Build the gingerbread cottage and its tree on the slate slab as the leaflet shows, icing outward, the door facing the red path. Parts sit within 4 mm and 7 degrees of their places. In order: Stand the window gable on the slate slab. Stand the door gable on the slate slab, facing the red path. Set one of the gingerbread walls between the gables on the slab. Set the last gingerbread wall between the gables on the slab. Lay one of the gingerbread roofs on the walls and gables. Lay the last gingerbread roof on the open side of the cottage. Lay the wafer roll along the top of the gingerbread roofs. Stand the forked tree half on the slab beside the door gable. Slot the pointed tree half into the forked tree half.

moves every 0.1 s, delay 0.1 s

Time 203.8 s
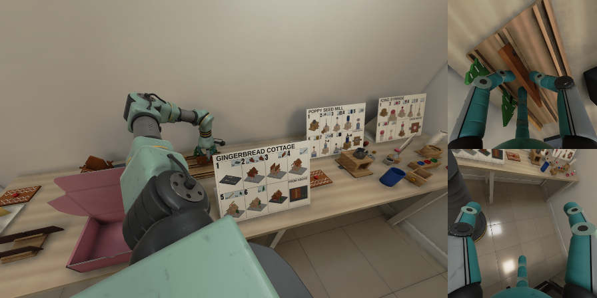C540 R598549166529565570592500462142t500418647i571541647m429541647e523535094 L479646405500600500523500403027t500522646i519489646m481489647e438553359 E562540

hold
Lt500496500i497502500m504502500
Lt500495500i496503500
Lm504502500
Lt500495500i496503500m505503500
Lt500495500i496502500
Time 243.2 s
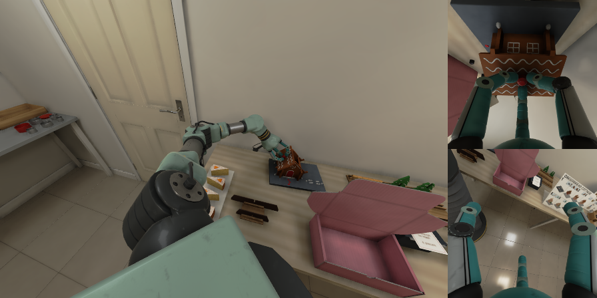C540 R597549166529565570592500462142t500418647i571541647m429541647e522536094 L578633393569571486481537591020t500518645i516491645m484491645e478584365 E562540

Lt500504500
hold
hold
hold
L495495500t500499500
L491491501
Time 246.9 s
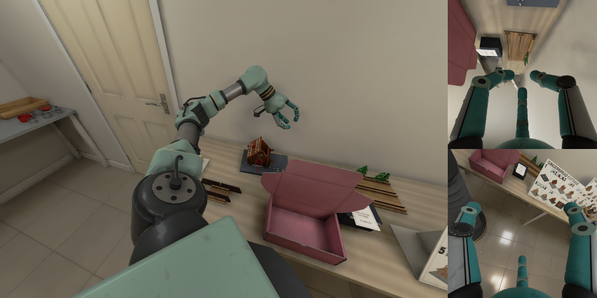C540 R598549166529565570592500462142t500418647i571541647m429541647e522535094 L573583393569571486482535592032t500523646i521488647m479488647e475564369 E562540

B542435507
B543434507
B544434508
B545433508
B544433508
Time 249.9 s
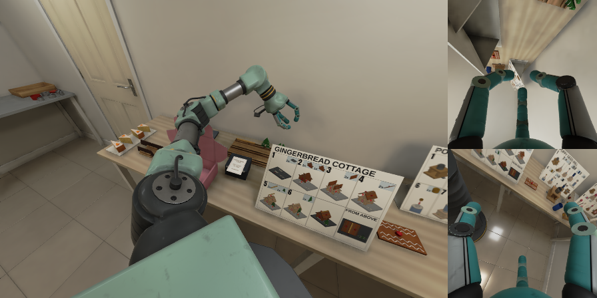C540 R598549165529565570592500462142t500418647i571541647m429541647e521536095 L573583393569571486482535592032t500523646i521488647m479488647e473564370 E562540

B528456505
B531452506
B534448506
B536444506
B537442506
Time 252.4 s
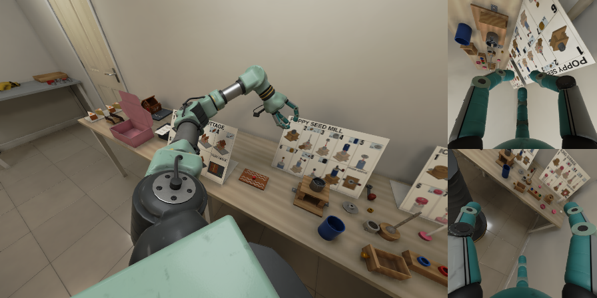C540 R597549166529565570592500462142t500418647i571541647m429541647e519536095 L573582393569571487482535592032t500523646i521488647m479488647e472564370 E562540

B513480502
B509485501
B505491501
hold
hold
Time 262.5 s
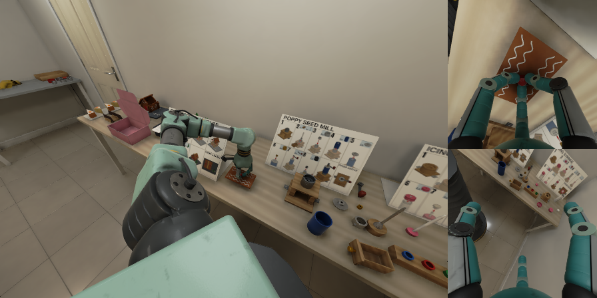C540 R598549166529565570592500462142t500418647i571541647m429541647e522535094 L525648376499600501447499585012t500514646i512493646m489492646e458570365 E562540

L515443497509501496500
L510438502511500495500
L505435507514500493500
L502435509516500492500
L500437511519501491500
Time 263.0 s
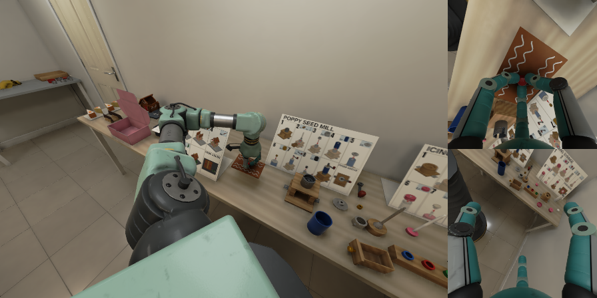C540 R597549166529565570592500462142t500418647i571541647m429541647e522535094 L532622376507598517447489584012t500514646i512493646m489492646e456563366 E562540

L500439511520500490500
L500439511520500490500
L500439511520500490500
L500438512519500491500
L500438512518500492500
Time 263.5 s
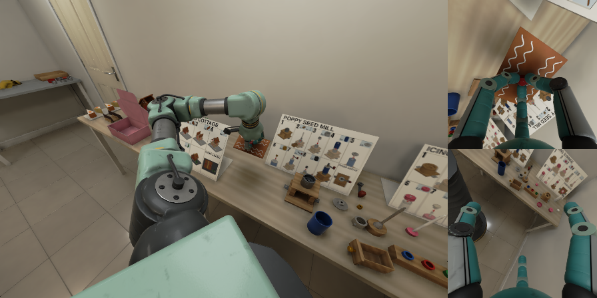C540 R598549166529565570592500462142t500418647i571541647m429541647e522535094 L532595382521587545445472579012t500514646i512493646m489492646e452557365 E562540

L500438511515500493500
L500441511512501494500
L500449510509501496500
L499458509507500497500
L499469506505500498500
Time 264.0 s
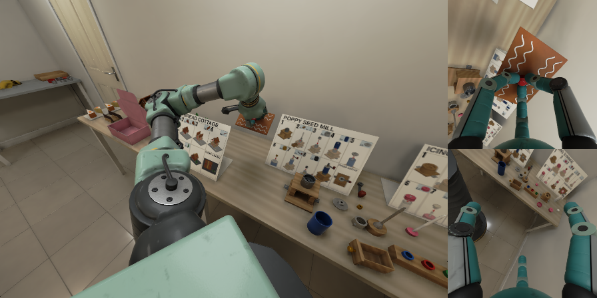C540 R598549166529565570592500462142t500418647i571541647m429541647e522535094 L533572387528575560442463573012t500514646i512493646m489492646e453555365 E562540

L499478504
L499487501502500499500
L499493500
hold
hold
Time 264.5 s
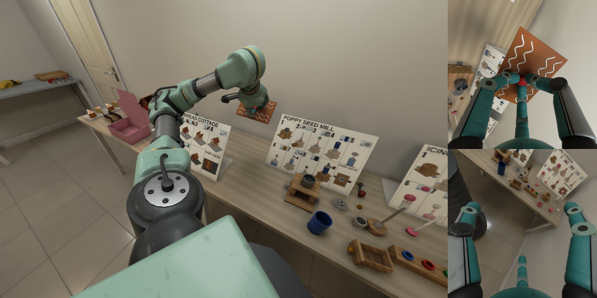C540 R598549166529565570592500462142t500418647i571541647m429541647e522535094 L533563389530571564441461571012t500514646i512493646m489492646e455554366 E562540

hold
B499501499
B497503498
B494507496
B490510494
B486514491
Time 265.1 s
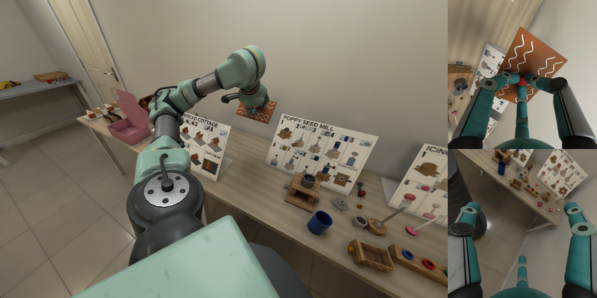C540 R597549166529565570592500462142t500418647i571541647m429541647e521536094 L532563389529571564441461571012t500514646i512493646m489492646e454554366 E562540

B482518489
B478523486
Lt500480488m525517481 B475526484
B472529482
B469532480
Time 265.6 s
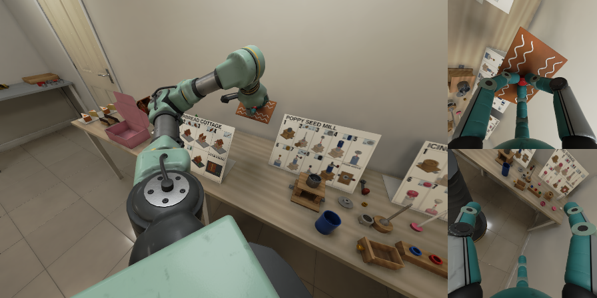C540 R597549166529565570592500462142t500418647i571541647m429541647e521536094 L532563389529571564441461571012t500514646i512493646m489492646e454554366 E562540

B466536478
B463539476
B460542474
B457544472
B455547471
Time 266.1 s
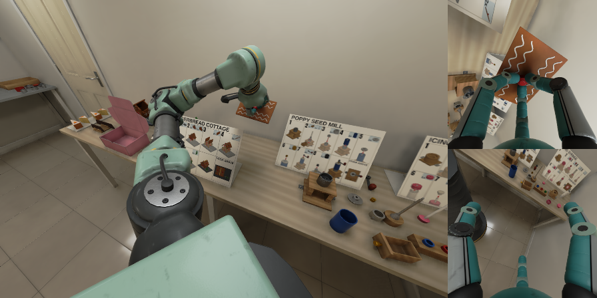C540 R597549166529565570592500462142t500418647i571541647m429541647e522536094 L532563389529571564441461571012t500514646i512493646m489492646e454554366 E562540

B454549470
B452552468
B450554467
B448555466
B447556465
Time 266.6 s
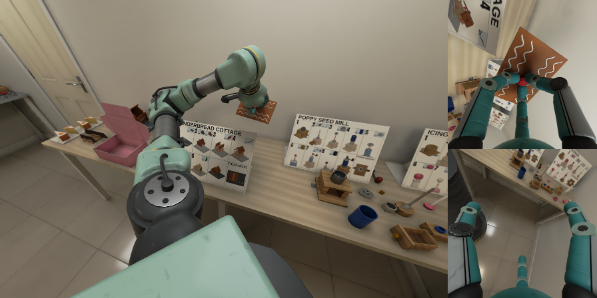C540 R597549166529565570592500462142t500418647i571541647m429541647e517536095 L533563389529571564441461571012t500514646i512493646m489492646e453554368 E562540

B446558464
B445559464
B444560464
B444560463
B444560463
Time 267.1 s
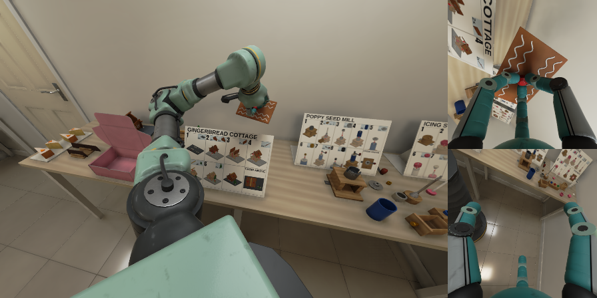C540 R598549166529565570592500462142t500418647i571541647m429541647e522536094 L533563389529571564441461571012t500514646i512493646m489492646e455554366 E562540

B444560463
B444560464
B445559464
B446558464
B447557465
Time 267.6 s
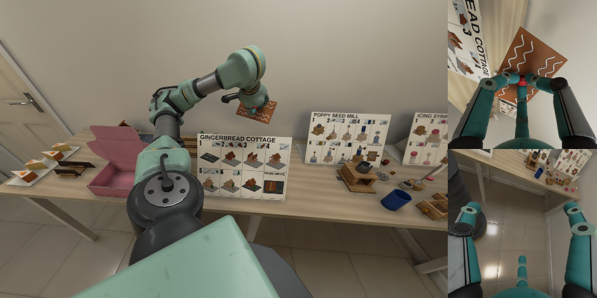C540 R598549166529565570592500462142t500418647i571541647m429541647e517535095 L533563389529571564441461571012t500514646i512493646m489492646e454554368 E562540

B448556466
B449554467
B451552468
B453550469
B455548471
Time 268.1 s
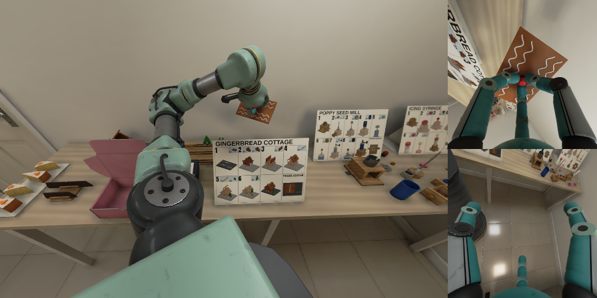C540 R598549166529565570592500462142t500418647i571541647m429541647e523535094 L533563389530571564441461571012t500514646i512493646m489492646e456554366 E562540

B457545472
B460542474
B463539475
B465536477
B468533479
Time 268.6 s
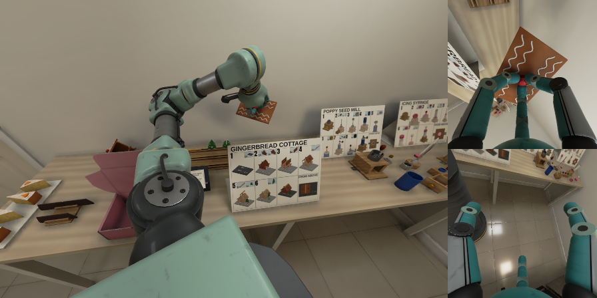C540 R598549166529565570592500462142t500418647i571541647m429541647e520535094 L533563389530571564441461571012t500514646i512493646m489492646e455554367 E562540

B471530482
B475527484
B478523486
B481519488
B485515490
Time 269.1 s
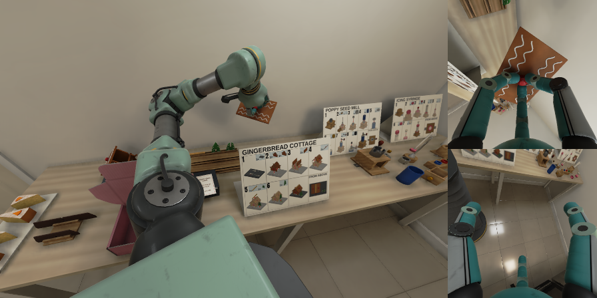C540 R598549166529565570592500462142t500418647i571541647m429541647e522535094 L533563389530571564441461571012t500514646i512493646m489492646e455554366 E562540

B489511493
B493508495
B496504498
hold
hold
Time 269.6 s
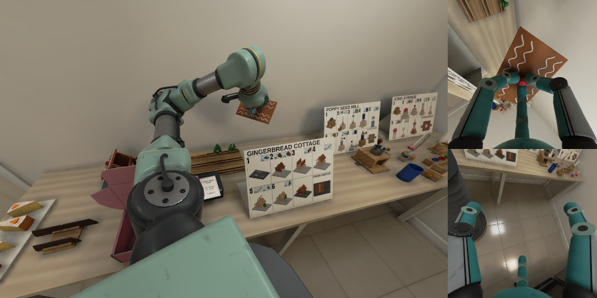C540 R598549166529565570592500462142t500418647i571541647m429541647e523535094 L533563389530571564441461571012t500514646i512493646m489492646e456554366 E562540

hold
hold
hold
hold
hold
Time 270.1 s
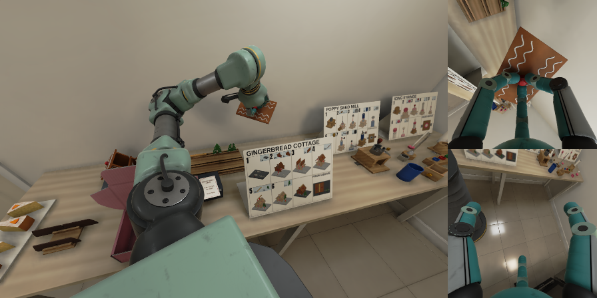C540 R598549166529565570592500462142t500418647i571541647m429541647e522535094 L533563389529571564441461571012t500514646i512493646m489492646e455554366 E562540

hold
L491502500500501501500
L481506501500502502500
L465512503499503504500
L453516504498505506500
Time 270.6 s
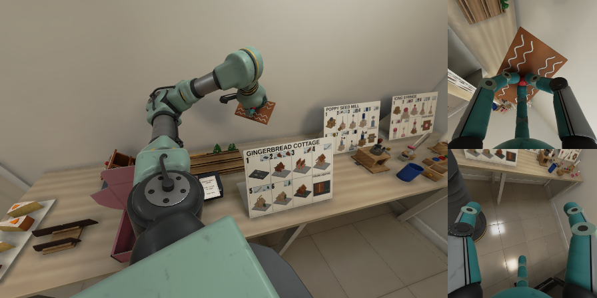C540 R597549166529565570592500462142t500418647i571541647m429541647e522535094 L530564389529571564442460571012t500514646i512493646m489492646e452553365 E562540

L444520506498506508500
L439522507497507510500
L438523508497507511500e443488459
L438523508496508513500e450494460
L439524509495508515500e461497465
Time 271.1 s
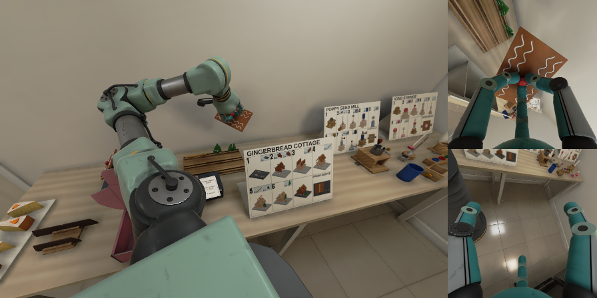C540 R598549166529565570592500462142t500418647i571541647m429541647e523535094 L508573392525577559454456577012t500514646i512493646m489492646e426547350 E562540

L439524510493509517500e468498469
L440523511492509519500e479497477
L442521511491508519500e486496483
L445520510490507520500e490495488
L448520509489506520500e495493493
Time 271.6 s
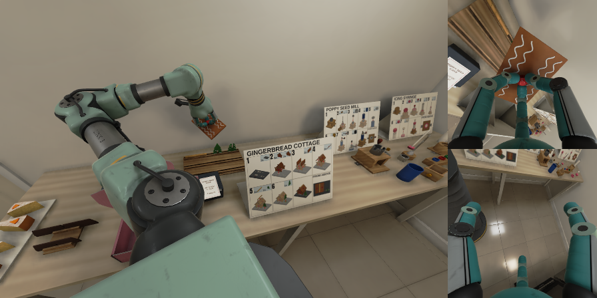C540 R598549166529565570592500462142t500418647i571541647m429541647e523536094 L479585396510588546477457587012t500514646i512493646m489492646e412545336 E562540

L450518507488506520500e499492497
L452518505488505520500e500493499
L452517503488504520500
L452517500487503519500
L452517498486503519500m525518481
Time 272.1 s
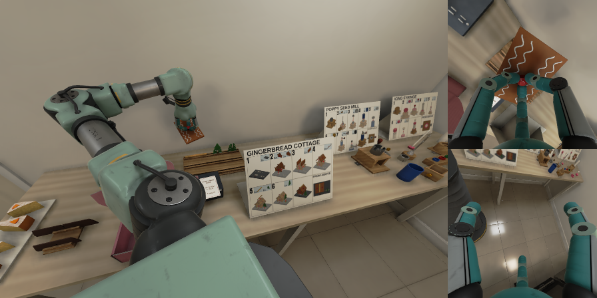C540 R598549166529565570592500462142t500418647i571541647m429541647e523535094 L456594398486594530496469595012t500514646i512493646m488492646e412542335 E562540

L452518496485503518500
L451518494485502518500e504495503
L450519493485502517500e503499503
L447520492484501517500e503502504
L445521492484501516500
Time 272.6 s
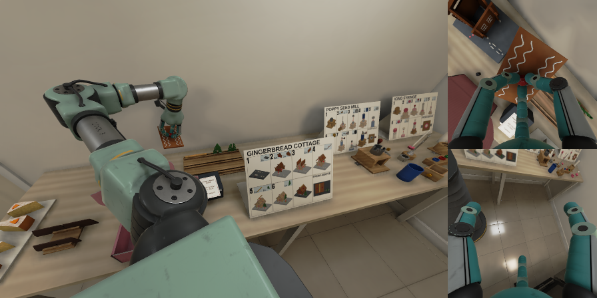C540 R598549166529565570592500462142t500418647i571541647m429541647e523535094 L436601396464593511504490599012t500514646i512493646m488493646e413540336 E562540

L442523492483501516500
L441524492484501514500
L440525493485501513500
L440526494486501511500e501516504
L441527495488501509500
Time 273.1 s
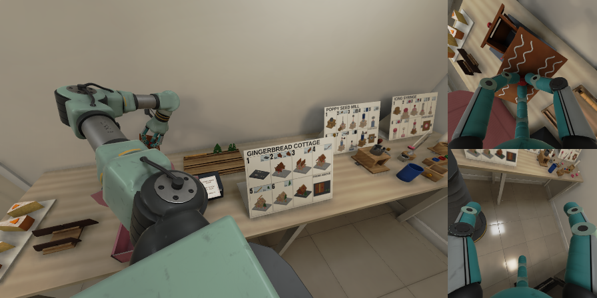C540 R598549166529565570592500462142t500418647i571541647m429541647e523536094 L411612392444583490505516599012t500514646i512493646m488493646e414542338 E562540

L445527495489501507500
L453525495491501506500
L462523495493501505500
L473518496496501503500
L482513496497501502500
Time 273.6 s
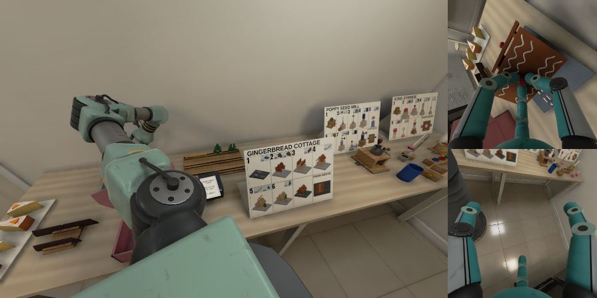C540 R598549166529565570592500462142t500418647i571541647m429541647e523536094 L387625389435573476503534594012t500514646i512493646m488493646e417550342 E562540

L491506497
hold
hold
hold
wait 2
L501498499
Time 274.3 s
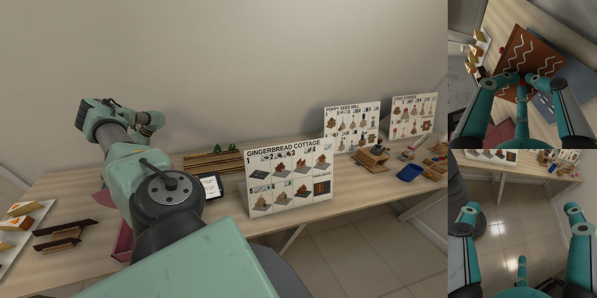C540 R598549166529565570592500462142t500418647i571541647m429541647e523535094 L383628388434571476504535593012t500514646i512493646m488493646e417551342 E562540

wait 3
L501499499
L501500498500500501500
L500501497
L498502497
L496502497
L495503498
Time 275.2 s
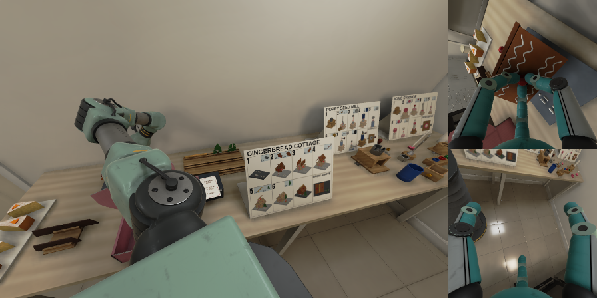C540 R598549166529565570592500462142t500418647i571541647m429541647e523535094 L383629388434571476503536593012t500514646i512493646m488493646e417551342 E562540

L495503498
L496503498
L496503497
L496503497
L495503497
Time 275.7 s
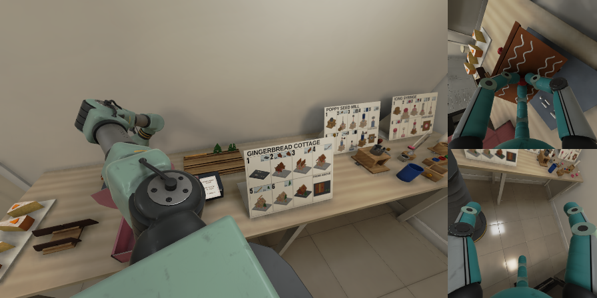C540 R598549166529565570592500462142t500418647i571541647m429541647e523535094 L380631387434571475503536593012t500514646i512493646m488493646e417552342 E562540

L496503498501500500500
L496503498
L496503498e497506498
L496502498e498505499
hold
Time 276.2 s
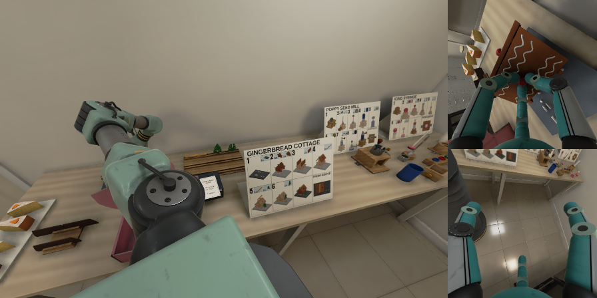C540 R598549166529565570592500462142t500418647i571541647m429541647e523535094 L379632387434571476504535594011t500514646i512493646m488493646e416553341 E562540

L501498499
hold
hold
hold
hold
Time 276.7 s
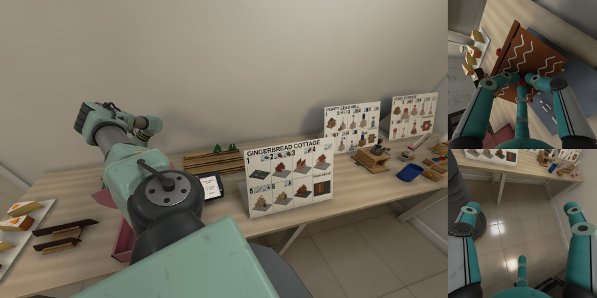C540 R598549166529565570592500462142t500418647i571541647m429541647e523535094 L379632386434571476504535594011t500514646i512493646m488493646e416553341 E562540

hold
Lt499488494i486509491m515510491
Lt500499499i498501499m502501499
Lt500501500i501499500m499499500
Lt500502500i502499500m498499500
Lt500503500i502498500m497499500
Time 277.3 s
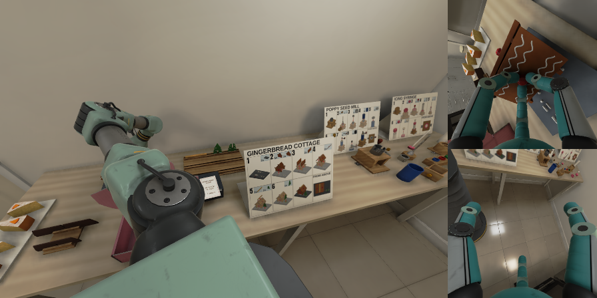C540 R598549166529565570592500462142t500418647i571541647m429541647e523535094 L379632386434571476504535594016t500516646i514492646m487491646e416553341 E562540

Lt500506500i505497500m494497500
Lt500506500i506497500m494497500
hold
hold
hold
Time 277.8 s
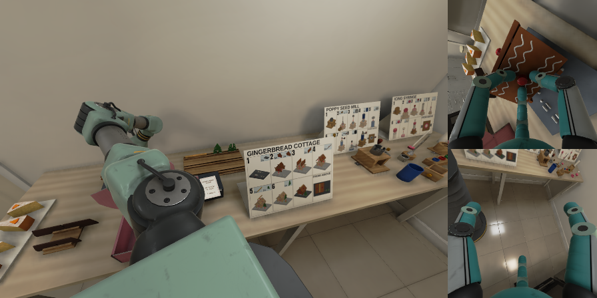C540 R598549166529565570592500462142t500418647i571541647m429541647e523535094 L379632387434571476504535594030t500523646i520489646m480488646e416553341 E562540

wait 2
L503495500
L507490502
L514483504
L521479506500499499500m500501500
L534476510501498496500t500497499i495502498m505503498
L547477513502496493500t500501500i500499500m500501500
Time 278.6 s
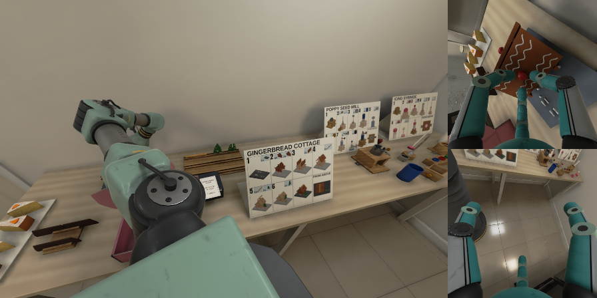C540 R598549166529565570592500462142t500418647i571541647m429541647e523535094 L384627388434571476503535594030t500523646i520489646m480488646e417550342 E562540

L558485516504494490500t500498500i497502499m504502499
L562495516505493488500t500495498i494504497m506504497
L563504517506491485500t500494498i493505497m507504497
L562508517507490483500t500502501i503498502m496498502e514508513
L559510517509489481500m494496503e510508509
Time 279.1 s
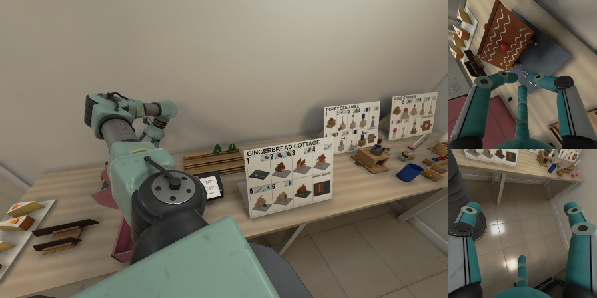C540 R598549166529565570592500462142t500418647i571541647m429541647e523535094 L409624395450583476500528596016t500517644i513493643m487493643e422550347 E562540

L556510516510489481500e507509507
L554510516511489482500e505507504
L554510517512490482500
L556510520512490483500
L557511524512490484500
